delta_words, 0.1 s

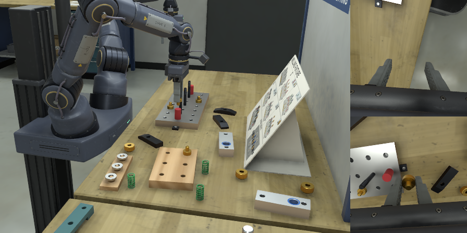R 16 430 1233, 0 100 -1, -25 -1 -97, 24. L -17 336 1749, -1 100 0, -100 -1 10, 61. Base. Camera 559, 1 38 93, 100 -1 0

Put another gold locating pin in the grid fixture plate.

R left 2 up 9 away 66 tipaway 0 close 12 L right 0 tipaway 0
